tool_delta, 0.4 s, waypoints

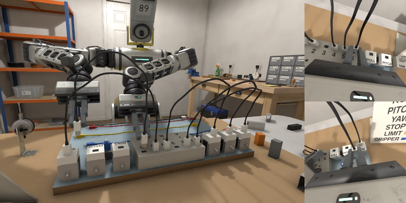R -184 145 383, 24 64 -73, -95 1 -31, 15. L -19 180 394, 24 64 -73, -95 -1 -31, 15. Base. Camera 285, 1 22 97, 100 -3 0

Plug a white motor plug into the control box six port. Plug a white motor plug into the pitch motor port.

R500500500500500500485 L500499500500500500485
